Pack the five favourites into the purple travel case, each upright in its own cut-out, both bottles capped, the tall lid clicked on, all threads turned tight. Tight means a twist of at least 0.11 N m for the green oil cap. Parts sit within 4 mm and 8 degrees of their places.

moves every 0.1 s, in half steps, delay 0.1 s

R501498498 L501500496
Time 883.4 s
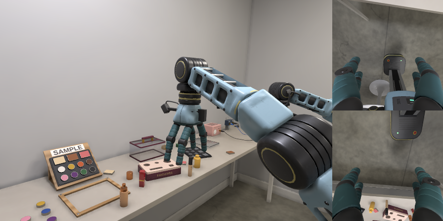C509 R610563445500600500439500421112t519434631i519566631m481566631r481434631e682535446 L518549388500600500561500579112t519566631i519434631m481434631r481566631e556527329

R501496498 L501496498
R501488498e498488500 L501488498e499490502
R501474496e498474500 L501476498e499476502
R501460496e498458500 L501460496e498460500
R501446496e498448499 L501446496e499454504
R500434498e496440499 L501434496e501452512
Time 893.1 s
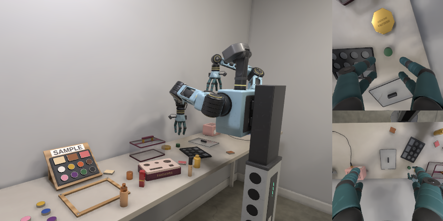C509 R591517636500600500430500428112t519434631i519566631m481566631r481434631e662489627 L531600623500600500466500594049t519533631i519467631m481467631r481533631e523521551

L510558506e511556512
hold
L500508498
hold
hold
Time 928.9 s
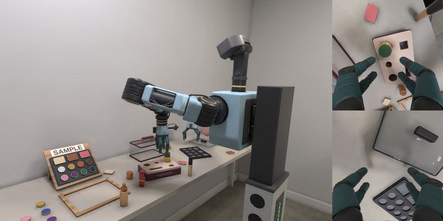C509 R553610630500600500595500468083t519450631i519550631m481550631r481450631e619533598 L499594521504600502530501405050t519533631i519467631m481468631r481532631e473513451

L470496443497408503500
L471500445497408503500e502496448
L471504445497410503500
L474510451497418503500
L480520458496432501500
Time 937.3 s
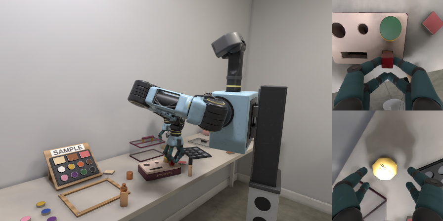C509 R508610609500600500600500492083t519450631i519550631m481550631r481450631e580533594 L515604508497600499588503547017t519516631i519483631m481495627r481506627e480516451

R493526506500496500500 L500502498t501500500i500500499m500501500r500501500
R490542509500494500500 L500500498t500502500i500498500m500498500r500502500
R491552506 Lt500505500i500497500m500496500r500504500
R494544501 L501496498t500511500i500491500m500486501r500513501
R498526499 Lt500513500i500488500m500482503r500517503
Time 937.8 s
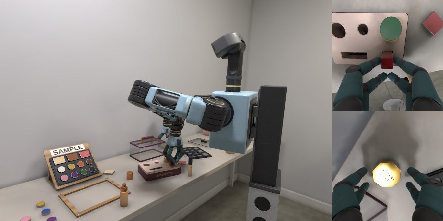C509 R506617610500600499600499495083t519450631i519550631m481550631r481450631e577536593 L515605508497600499588503547024t519520631i519479631m481491628r481509627e480516451

R501510498 L501478496500496500500t500508500i500493500m500484503r500516503
L499452494501490498500m500489502r500511502
L490426492503472495500
L480414486508444490500m500496501r500504501e492462438
L473418482511420485500e490466422
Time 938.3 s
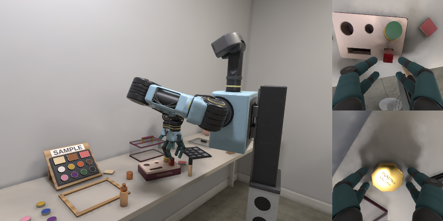C509 R506620611500600500600500495083t519450631i519550631m481550631r481450631e575538592 L514596508499600500583501555042t519529631i519471631m481473631r481527631e479513448

L468430479514406480500e490474414
L468444479514400480500m500499500
L466452479514398480500
L466460479513398478500
L466464479511398477500
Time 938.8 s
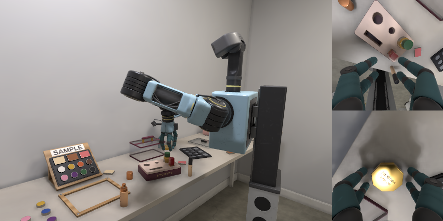C509 R506620610500600500600500495083t519450631i519550631m481550631r481450631e576538592 L508583504508599512530486594042t519529631i519471631m481471631r481529631e478507431

L468466479511400475500
L468468479508400471500e507500426
L468468479506402466500e510502428
L468470479505402462500e513506431
L466470479502404458500
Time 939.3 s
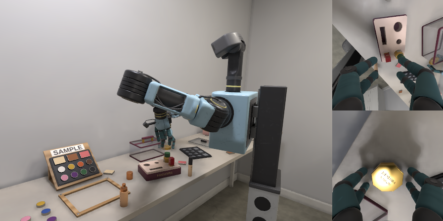C509 R506620610500600500600500495083t519450631i519550631m481550631r481450631e576538592 L501576501514595527458481589042t519529631i519471631m481471631r481529631e478507414

L466470479502404456500
L466468479500406455500
L468468479499408451500
L469468481498410449500
L467470481495410446500e518512453
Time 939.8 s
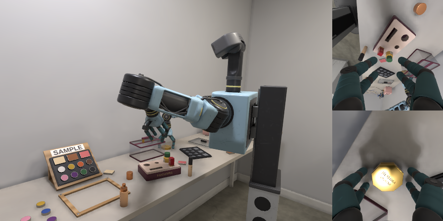C509 R506620610500600500600500495083t519450631i519550631m481550631r481450631e576538592 L494570497521589539409503541042t519529631i519471631m481471631r481529631e481510400

L467470481495412444500e519508459
L467470481492414440500
L468470479490418439500
L468470479489420435500
L468474479486422433500
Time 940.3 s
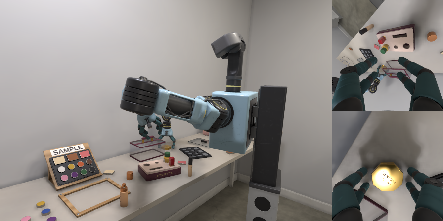C509 R506620610500600500600500495083t519450631i519550631m481550631r481450631e576538592 L487564493529581551412543481042t519529631i519471631m481471631r481529631e485513391

L469478481488422431500
L471488482487428437500
L476504485490440447500
L483512490493458463500
L492512494497476478500
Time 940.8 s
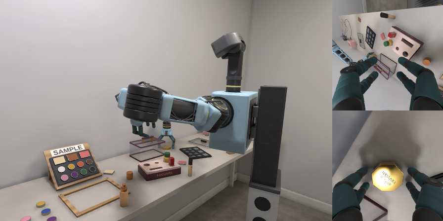C509 R506620610500600500600500495083t519450631i519550631m481550631r481450631e576538592 L481561490534572561457569442042t519529631i519471631m481471631r481529631e488516385

hold
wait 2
L502498500
R501500498500498500500t500506500i500494500m500494500r500506500 Lt500499500m500501500r500499500
R502502500t500512500i500488500m500488500r500512500 Lt500495499i500508498m500509498r500491498
R502504500t500512500i500488500m500488500r500512500 Lt500497500i500503500m500503500r500497500
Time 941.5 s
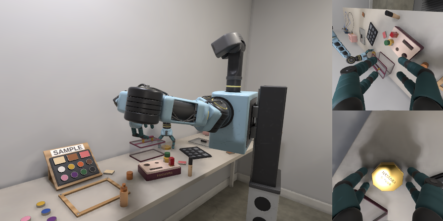C509 R506620610500600500600500495081t519451631i519549631m481549631r481451631e575538592 L480562490535570562467571438042t519529631i519471631m481471631r481529631e489518384

Rt500512500i500488500m500488500r500512500 Lt500493499i500511498m500511498r500489498
Rt500502500i500496500m500496500r500504500 Lt500500501i500499501m500498501r500502501
Rt500508499i500486499m500485499r500515499
Rt500516497i500474495m500473495r500526495 Lr500505501
Rt500520496i500469493m500468493r500531493 Lt500501500
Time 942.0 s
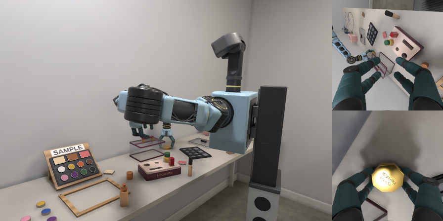C509 R506620610500600500600500496059t519463631i519538631m481539631r481461631e575538592 L480562490535570562466571439033t519525631i519476631m481476631r481523631e489518384

Lm500499500
hold
R502494500
R502472500
R502444500
R501418498
R503404493
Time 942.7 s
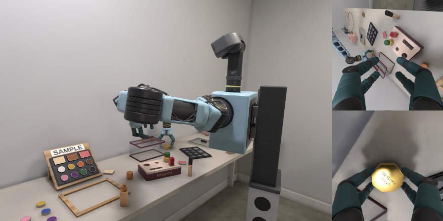C509 R506617611500600500600500496055t520464631i519536631m481537631r481463631e576537593 L480562490535570562466571439036t519526631i519474631m481474631r481526631e489518384

R500396482497502503500
R500396465493504504500
R497406437485510508500
R495422409480514509500
R494442386474516510500e524482505
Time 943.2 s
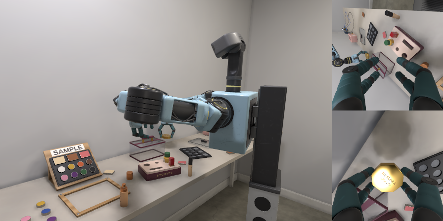C509 R505597606498600497600502494055t520464631i519536631m481537631r481463631e582529595 L480562490535570562466571439036t519526631i519474631m481474631r481526631e489518384

R490456371470518511500
R490466363466520512500
R489470359464520513500
R491472358464520513500
R491472358463520511500
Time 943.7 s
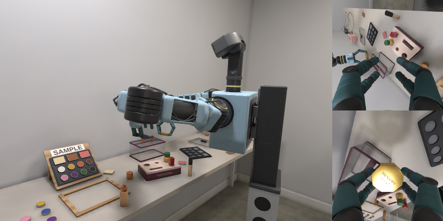C509 R503588580488597479598508480055t520464631i519536631m481537631r481463631e586527596 L480562490535570562466571439036t519526631i519474631m481474631r481526631e489518384

R491472356462518511500
R489474357461518509500e496506499 L504498501
R489474357461518509500e487504497 L509486512
R489472357461518507500 L517476527
R491472356461518507500 L531476554499500502500
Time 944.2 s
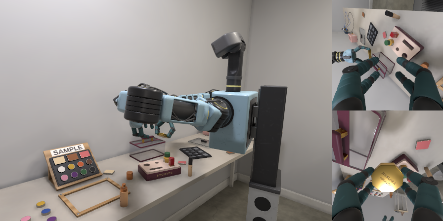C509 R500582551476588458593509465055t520464631i519536631m481537631r481463631e586528596 L480562490535570562466571438036t519526631i519474631m481474631r481526631e489517384

R492474360460516505500 L545486576
R493476374464514504500 L548512581e469464569
R494480395470512503500 L545534576
R496486431478508503500 L538548563
R499492461 L533554552
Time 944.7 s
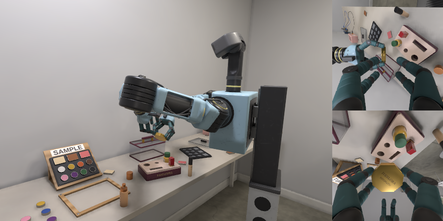C509 R497577524468574441589502454055t520464631i519536631m481537631r481463631e581530595 L488561504534571561466570438036t519526631i519474631m481474631r481526631e483511395

L529552546
Rt499518497i501471493m501471493r501530493 L526548539
Ri501471493m501471493r501530493 L519534526
Ri501471493m501471493r501530493
Ri501471493m501471493r501530493
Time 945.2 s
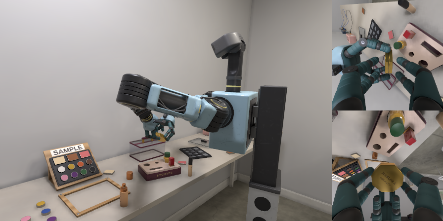C509 R497576520466571438588500452055t520464631i519536631m481537631r481463631e580531594 L493571514534571562466570438036t519526631i519474631m481474631r481526631e479511406

Ri501471493m501471493r501530493 L504500499
Ri501471493m501471493r501530493
Ri501471493m501471493r501530493
Ri501471493m501471493r501530493
Ri501471493m501471493r501530493 L502498500500502500500
Ri501471493m501471493r501530493
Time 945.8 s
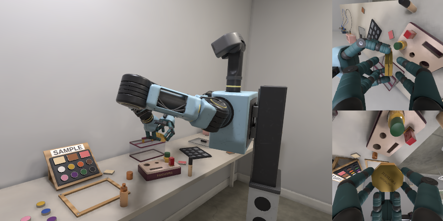C509 R497576520466571438588500452055t520464631i519536631m481537631r481463631e580531594 L493572514534571562466571438036t519526631i519474631m481474631r481526631e479511407

Ri501471493m501471493r501530493
Ri502471493m502471493r502530493
Ri502471493m502471493r502530493
Ri502471493m502471493r502530493
Ri502471493m502471493r502530493
Ri502471493m502471493r502530493
Ri502471493m502471493r502530493 L502500500t500495500i500505500m500506500r500495500
Rt498517497i502471492m502471492r502530492 L504504499
Ri502471492m502471492r502530492 L506504499t500495500i500505500r500495500
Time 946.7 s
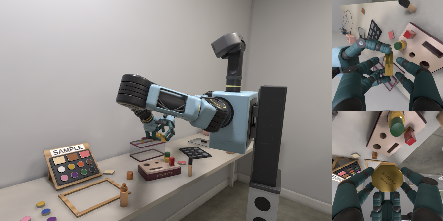C509 R497576520466571438588500452055t520464631i519536631m481537631r481463631e580531594 L494572514535571562465571438031t519524631i519476631m481476631r481524631e479511407

Ri502471493m502471493r502530493 L506504499t500495500i500505500m500506500r500495500
Ri502472493m502471493r502530493 Lt500495500i500505500m500506500r500495500
Ri502472493m502471493r502530493 L504502501t500495500i500505500m500506500r500495500
Ri502471493m502471493r502530493 Lt500495500i500505500m500506500r500495500
Ri502471493m502470493r502530493 Lt500495500i500505500m500506500r500495500
